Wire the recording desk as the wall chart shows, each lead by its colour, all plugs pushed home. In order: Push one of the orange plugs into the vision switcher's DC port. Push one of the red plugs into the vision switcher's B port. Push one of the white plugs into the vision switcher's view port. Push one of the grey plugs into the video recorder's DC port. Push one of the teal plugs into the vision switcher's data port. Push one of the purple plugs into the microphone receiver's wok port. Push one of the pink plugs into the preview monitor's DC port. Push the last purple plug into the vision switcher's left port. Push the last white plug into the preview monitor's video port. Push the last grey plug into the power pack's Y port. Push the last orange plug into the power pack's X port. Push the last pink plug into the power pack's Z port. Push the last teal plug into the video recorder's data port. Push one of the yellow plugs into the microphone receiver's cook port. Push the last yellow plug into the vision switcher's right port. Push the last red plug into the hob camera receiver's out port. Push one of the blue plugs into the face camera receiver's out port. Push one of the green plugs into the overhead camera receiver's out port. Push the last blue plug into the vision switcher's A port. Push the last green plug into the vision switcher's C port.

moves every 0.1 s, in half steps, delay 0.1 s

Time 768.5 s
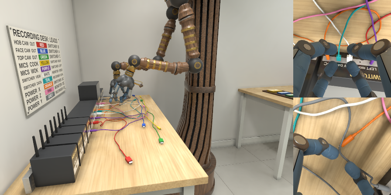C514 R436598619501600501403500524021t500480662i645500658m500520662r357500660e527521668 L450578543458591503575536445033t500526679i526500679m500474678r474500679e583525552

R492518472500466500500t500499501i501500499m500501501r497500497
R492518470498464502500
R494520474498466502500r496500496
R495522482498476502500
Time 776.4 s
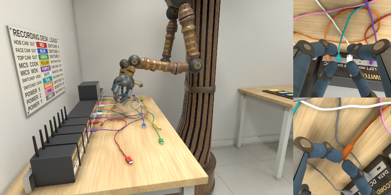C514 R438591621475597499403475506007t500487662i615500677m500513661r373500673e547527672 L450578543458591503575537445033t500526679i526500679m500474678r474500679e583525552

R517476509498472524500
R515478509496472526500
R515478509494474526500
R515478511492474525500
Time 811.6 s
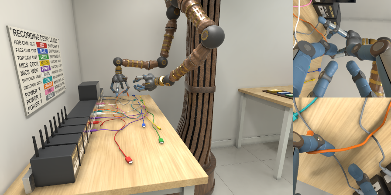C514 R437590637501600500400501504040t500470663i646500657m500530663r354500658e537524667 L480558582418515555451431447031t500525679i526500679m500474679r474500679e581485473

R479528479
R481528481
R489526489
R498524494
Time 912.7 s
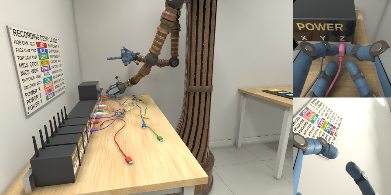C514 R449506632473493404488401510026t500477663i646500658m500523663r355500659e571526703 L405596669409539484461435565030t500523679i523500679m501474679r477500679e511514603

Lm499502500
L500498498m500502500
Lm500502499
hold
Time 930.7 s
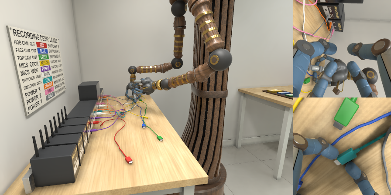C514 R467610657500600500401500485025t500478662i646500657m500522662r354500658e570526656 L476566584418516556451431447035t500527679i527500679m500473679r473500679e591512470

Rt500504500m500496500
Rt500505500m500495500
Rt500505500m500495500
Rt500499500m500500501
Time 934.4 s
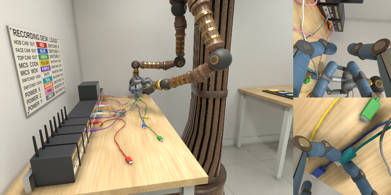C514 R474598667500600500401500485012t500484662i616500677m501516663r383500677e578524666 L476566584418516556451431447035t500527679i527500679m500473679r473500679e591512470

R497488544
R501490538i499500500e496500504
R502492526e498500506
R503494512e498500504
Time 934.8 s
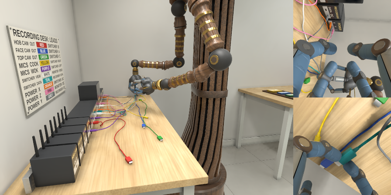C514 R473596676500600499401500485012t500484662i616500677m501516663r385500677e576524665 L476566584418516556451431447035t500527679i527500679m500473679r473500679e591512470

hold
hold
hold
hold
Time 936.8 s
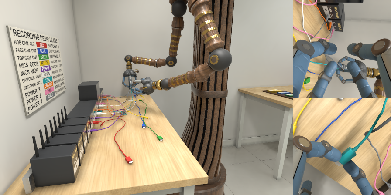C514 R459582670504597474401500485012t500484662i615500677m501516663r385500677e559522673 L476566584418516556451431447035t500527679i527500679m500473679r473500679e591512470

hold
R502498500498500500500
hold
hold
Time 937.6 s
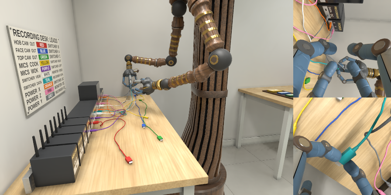C514 R459582670503597476401500488012t500484662i615500677m501516663r385500677e560521675 L476566584418516556451431447035t500527679i527500679m500473679r473500679e591512470

R510500505528516498500
R508498505530516498500
R509500507532518498500
R509500507532518500500
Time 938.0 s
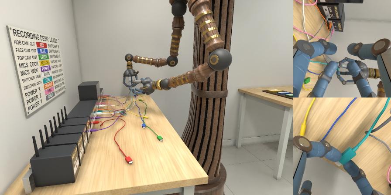C514 R461582673503600496400503500012t500484662i615500677m501516663r385500677e562522674 L476566584418516556451431447035t500527679i527500679m500473679r473500679e591512470

R509500507532516500500
R509500507532518498500e494506476
R507500508532518498500e490508473
R506500506526514498500
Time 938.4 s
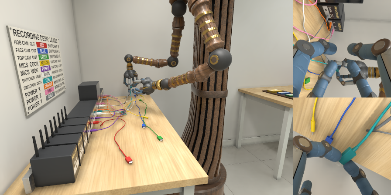C514 R462583676505597522401501516012t500484662i615500677m501516663r385500677e562524668 L476566584418516556451431447035t500527679i527500679m500473679r473500679e591512470

R504500504518508499500
hold
hold
hold
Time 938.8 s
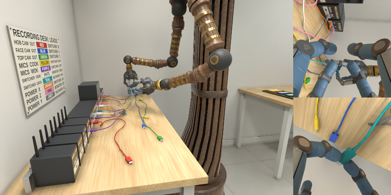C514 R462583677507595530402500520012t500484662i615500677m502516663r385500677e561524668 L476566584418516556451431447035t500527679i527500679m500473679r473500679e591512470

hold
hold
hold
hold
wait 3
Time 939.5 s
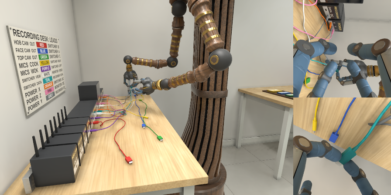C514 R462583677507595530402501520012t500484662i615500677m502516663r385500677e561524668 L476566584418516556451431447035t500527679i527500679m500473679r473500679e591512470

hold
hold
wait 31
R504486500498500506500
R506474500497498510500
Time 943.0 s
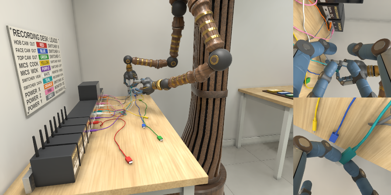C514 R462583677507595530402501520012t500484662i615500677m502516663r385500677e561524668 L476566584418516556451431447035t500527679i527500679m500473679r473500679e591512470

R506464502495494512500
R506458502493492515500
R508454503493494517500
R508454501491494517500
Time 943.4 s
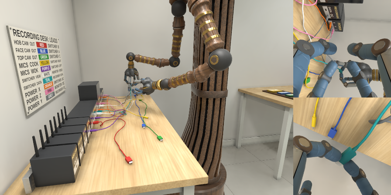C514 R463576677496596526402492516012t500484662i615500677m502516663r385500677e568523671 L476566584418515556451431447035t500527679i527500679m500473679r473500679e591512470

R506454502491492517500
R506456502491492517500
R506464502493494513500e528488526
R504474500495496508500
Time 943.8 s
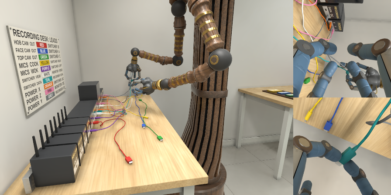C514 R464565677481596519403479512012t500484662i615500677m502516663r385500677e578520679 L476566584418516556451431447035t500527679i527500679m500473679r473500679e591512470

R502486498
hold
hold
hold
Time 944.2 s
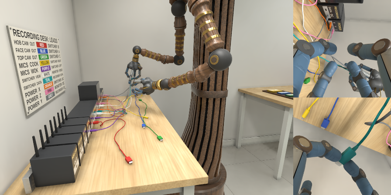C514 R464563677479596517403477511012t500484662i615500677m502516663r385500677e579520680 L476566584418516556451431447035t500527679i527500679m500473679r473500679e591512470

hold
hold
hold
hold
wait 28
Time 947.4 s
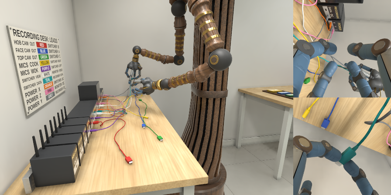C514 R464563677479596517403477511012t500484662i615500677m502516663r385500677e579520680 L476566584418516556451431447035t500527679i527500679m500473679r473500679e591512470

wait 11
R496494496492498505500
R491490493483496509500
R487486491475494514500
R483484489471492516500
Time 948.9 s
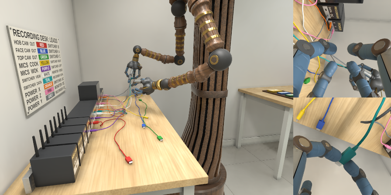C514 R462562675474596509404473511012t500484662i615500677m502516663r385500677e580520680 L476566584418516556451431447035t500527679i527500679m500473679r473500679e591512470

R485486491475492514500
R491490493483494509500e510496503
R496494496
R500496498496498502500
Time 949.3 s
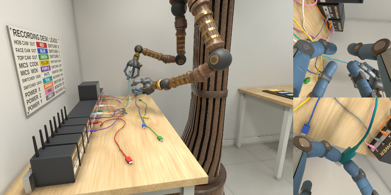C514 R459559673467594493406467511012t500484662i615500677m502516663r385500677e583519679 L476566584418516556451431447035t500527679i527500679m500473679r473500679e591512470

R502498498498500502500
hold
hold
hold
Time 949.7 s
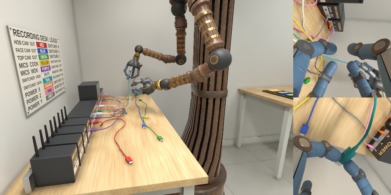C514 R459559673466594492406467511012t500484662i615500677m502516663r385500677e584519679 L476566584418516556451431447035t500527679i527500679m500473679r473500679e591512470

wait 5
R505496488492496503500
R508494477484490503500
R512492469476488504500
R512488463470486506500
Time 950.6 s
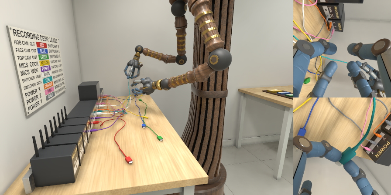C514 R459559671465593485406466510012t500484662i615500677m502516663r385500677e585519680 L476566584418516556451431447035t500527679i527500679m500473679r473500679e591512470

R509482461469484510500
R507476461467484512500
R506474464469484514500
R504474464469484516500e512500499
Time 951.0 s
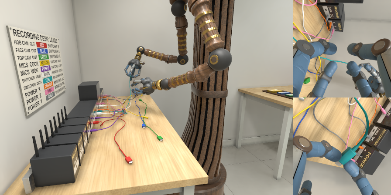C514 R461555662462584461408462508012t500484662i615500677m502516663r385500677e588519679 L476566584418516556451431447035t500527679i527500679m500473679r473500679e591512470

R500476466471482518500
R496480468473482520500
R492488466475482522500
R489496463477480522500
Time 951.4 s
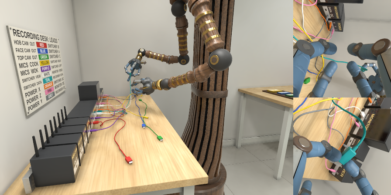C514 R460550654459569440412452505012t500484662i615500677m502516663r385500677e590519677 L476566584418516556451431447035t500527679i527500679m500473679r473500679e591512470

R489510459479478521500
R489526453483476521500
R490538445485474521500
R494548436487474521500
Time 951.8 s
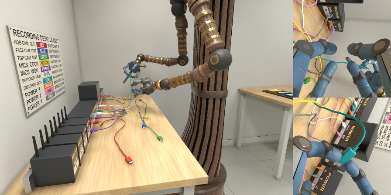C514 R458552644461552424421439499012t500484662i615500677m502516663r385500677e586521674 L476566584418516556451431447035t500527679i527500679m500473679r473500679e592512470

R499552430487474521500e468510478
R505552423489474521500e466508476
R509550423489474521500e466510470
R511544423488476523500e466512466
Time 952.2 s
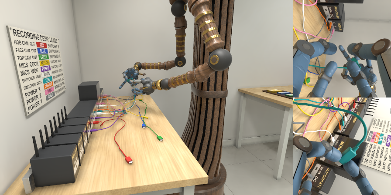C514 R457562629470538413433426491012t500484662i615500677m502516663r385500677e579523668 L476566584418516556451431447035t500527679i527500679m500473679r473500679e591512470

R513534423486478523500e468510464
R513526427486480523500e465508460
R511518431484482525500e465508456
R510512437484484525500e463510450
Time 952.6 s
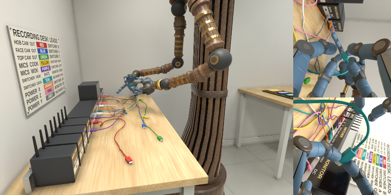C514 R460570612480523405449414490012t500484662i615500677m502516663r385500677e572526660 L476566584418516556451431447035t500527679i527500679m500473679r473500679e591512470

R506504443484486527500e460508445
R502498448482488527500e458506437
R501492454482490529500e455502427
R501490458482492527500e455500423
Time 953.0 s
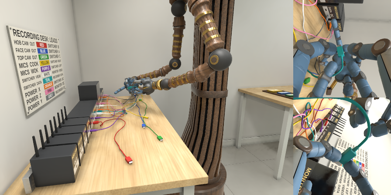C514 R461571598488504401472404500012t500484662i615500677m502516663r385500677e561527644 L476566584418516556451431447035t500527679i527500679m500473679r473500679e592512470

R500490468487496521500e462496436
R497490482491498517500e469496456
hold
hold
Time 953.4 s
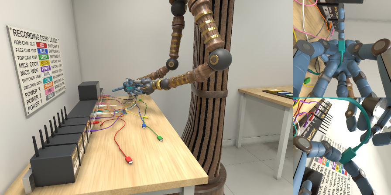C514 R460569592491493401487401509012t500484662i615500677m502516663r385500677e555527635 L476566584418516556451431447035t500527679i527500679m500473679r473500679e591512470

R504496502500498500500
hold
R502498500
hold
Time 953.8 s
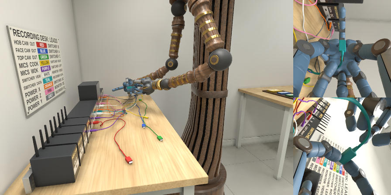C514 R460568592492493401487401508012t500484662i615500677m502516663r385500677e555527634 L476566584418516556451431447035t500527679i527500679m500473679r473500679e591512470

hold
hold
hold
hold
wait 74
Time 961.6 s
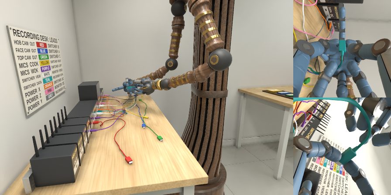C514 R460568592492493401487401508012t500484662i615500677m502516663r385500677e555527634 L476566584418516556451431447035t500527679i527500679m500473679r473500679e591512470

hold
L495500508
L485500517500502500500
L479500521
L478502524502502498500
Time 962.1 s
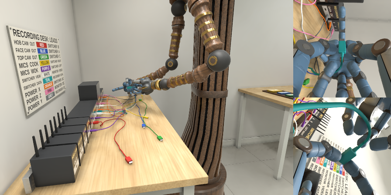C514 R460568592492493401487401508012t500484662i615500677m501516663r385500677e555527634 L473566586419516556450431447035t500527679i527500679m500473679r473500679e590513472

L477502520
L481502515t500498500i498500500m500502500r502500500
L483502513t500497499i495500498m500505498r505500498
L483502513t500498500i498500500m500502500r502500500
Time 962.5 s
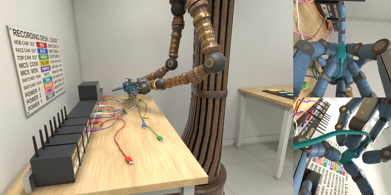C514 R460568592492493401487401508012t500484662i615500677m501516663r385500677e555527634 L468567591419516557449432447032t500526679i526500679m500474679r474500679e587517477

L491502509
L498502502
hold
hold
hold
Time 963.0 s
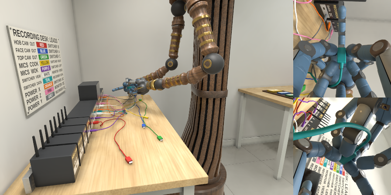C514 R460568592492493401487401508012t500484662i615500677m501516663r385500677e555527634 L466567592419516557449432447031t500525679i525500679m500475679r475500679e586517479

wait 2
Lt500495500i494500500m500505500r505500500
L504498502t500490500i489500500m500511500r511500500
Lt500498499i495500498m500504498r505500498
Lt500494497i489499494m500510495r510500495
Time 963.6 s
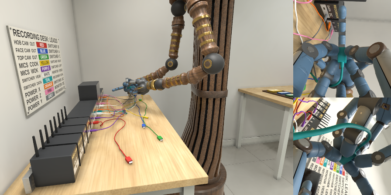C514 R460568592492493401487401508012t500485662i615500677m501516663r385500677e555527634 L467567592419516557449432447020t500519679i521501681m500480680r480500680e587517479

Lt500493497i488499494m500510495r510500495
hold
hold
Lm499509496
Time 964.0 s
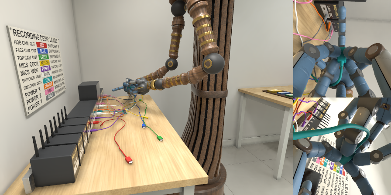C514 R460568592492493401487401508012t500485662i615500677m501516663r385500677e555527634 L467567592419516557449432447017t500517679i518502679m501481679r482500679e587517479

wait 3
Rm500489493
L502498500
L500498496
L500498494t500496498i493498497m499508497r507500497
Lt500497498i495498497m499507497r506500497
hold
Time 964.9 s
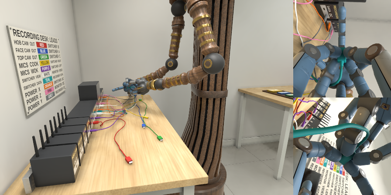C514 R460568592492493401487401508012t500485662i615500677m502516663r385500677e555527634 L466567591419516557449432447017t500517679i517501679m501481680r482500679e586517478

hold
Rt500503498m500494496 Lt500496498i494499497m499508496
Rt500501500m500499500 Lr507500496
Rt500499500m500501500
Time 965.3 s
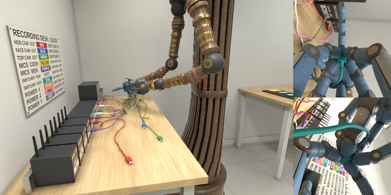C514 R460568592492493401487401508013t500484662i615500677m501517664r385500677e555527634 L466567591419516557449432447017t500517678i517501678m500481679r482500679e586517478

Rt500498499m500501499
Rt500497500m500501499
Rt500497500m500502499
Rt500493500i513500494m499507499r488500494
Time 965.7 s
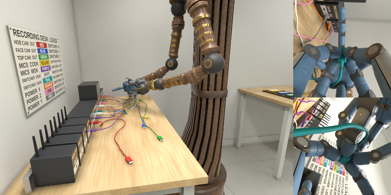C514 R460568592492493401487401508018t500481662i615500677m501519664r385500677e555527634 L466567591419516557449432447017t500517678i516501678m500481679r482501678e586517478

Rt500494500i517500491m499507499r480500489
Ri517500490m499505500
Ri516500489m499501500r483500488
Ri513500490r488500491 L502500500
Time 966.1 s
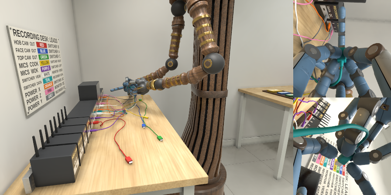C514 R460568592492493401487401508030t500476662i632500668m500525663r366500667e555527634 L466567591419516557449432447017t500517678i516501678m500481679r482501678e586517478

Ri510500492
R502500506t500498500i506500495m500501500r495500496
R503500522i504500497r497500498
R505504542502502500500
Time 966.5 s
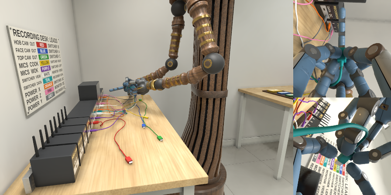C514 R460569593492493401487401508031t500474662i644500659m500525663r356500659e555527634 L466567591419516557449432447017t500517678i516501678m500481679r482501678e586517478

R508508558508502501500
R508514564518500501500
R508520560528500500500
R508522554536502502500 L511506507496502502500
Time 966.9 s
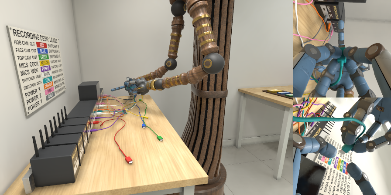C514 R461572605491502400487401499033t500474662i646500657m500526663r354500658e553527635 L466567591419516557449432447017t500517678i516501678m500481679r482501678e586517478

R509520551538504501500 L525520520490502503500
R510518553538504501500 L544534535484504503500
R512516555536504504500 L558544550478506503500
R512514553536506504500e557494572 L558552558472508506500
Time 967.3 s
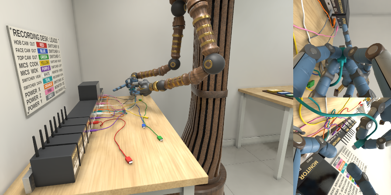C514 R463578619488533406488406468033t500474662i646500657m500526663r354500658e565527649 L475575598421521557449425457017t500517678i516501678m500481679r482501678e589518483

R512510553536508502500e559490574 L548552559468506508500i494499498m500509496r508499497
R514506555536510500500e554488564 L525548550464504508500i495499498m500508496r507499497
R514504557536510498500e552488555 L490540535465498510500e504516566
R516502557534512498500 L457532515467492510500e484518557
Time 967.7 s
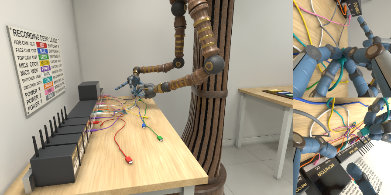C514 R465581630484555418486417447033t500474662i646500657m500526663r354500658e575526660 L480584608420528554454415476014t500517678i514501677m499483678r485500677e593520493

R514502555534516496500 L428524497468488508500e474518558
R514500557534518496500 L408514480472484506500e468516556
R516498557532518496500 L404508472476482506500
R516496557530520496500 L402504469476480504500
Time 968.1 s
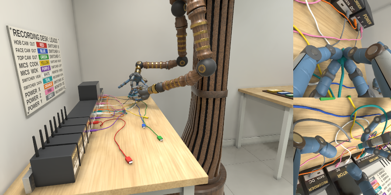C514 R468582645477576440474436428033t500474662i646500657m500526663r354500658e587522672 L460589606413533536462408492014t500517678i513501677m499483678r486501677e585525508

R514494557530522496500 L402500469478478501500
R514492555532520498500 L402498471478478499500t500496498i496499498m501507497r505499498
R516488555532518500500 L402498473476478498500i497499498m501506497r504499498
R515482551532518504500 L404500480474478496500i496500498m501507497r505499498
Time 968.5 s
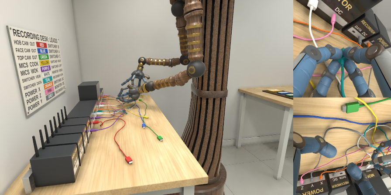C514 R470581657471587460463452421033t500474662i646500657m500526663r354500658e593519675 L441590600409536519464407501014t500516678i513500677m499483678r486501677e575527515

R515478547534518506500 L415502494472480494500t500497499i497500498r504499498
R517472543535518508500 L433502513467484492500t500496498i496500497
R517464539533516510500 L450504529465492490500i495500497m501508496r505499497
R516462531529514510500 L467504542463498492500i496500498m501507496
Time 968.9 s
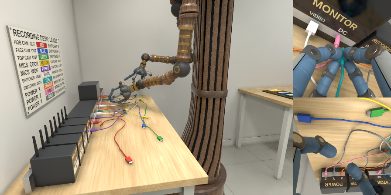C514 R473576669463592487453470417033t500474662i646500657m500526663r354500658e602516677 L423591599409541498459410517013t500516678i513500677m499483679r486500677e555527526

R513466519521510509500 L481502549464502494500t500497499i498500499m501506497r503500498
R509476509513506507500 L492500557464508494500
R504490504506504504500 L496496556466510496500
L500494556466512498500t500496498i496500498m501507497r504499498
